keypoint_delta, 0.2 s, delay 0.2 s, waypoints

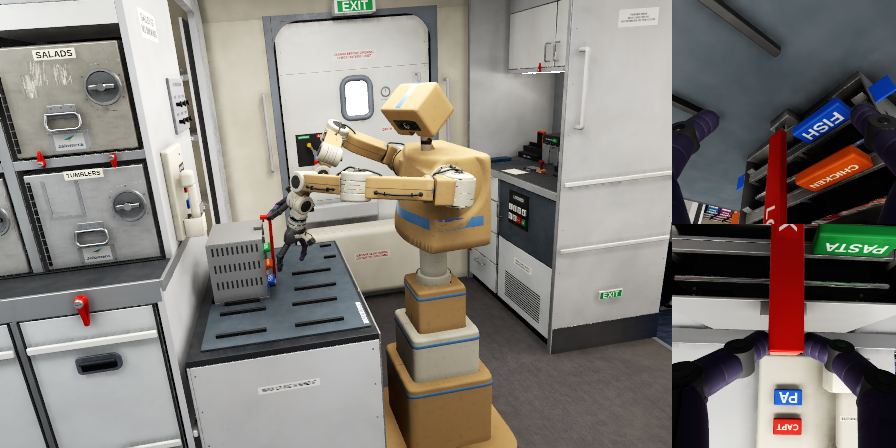R -268 442 1572, -82 55 -14, 16 -1 -99, 17, tips 0 -16 145, 0 18 146. L -202 593 1496, -24 95 19, -63 0 -78, 91, tips 0 54 146, 0 -54 147. Base. Camera 713, -2 30 95, 100 8 0

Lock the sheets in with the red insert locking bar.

R494501497502499489497499517t500531482i500455470 L500500501503500503497500496t500501500i500500500 B500500500
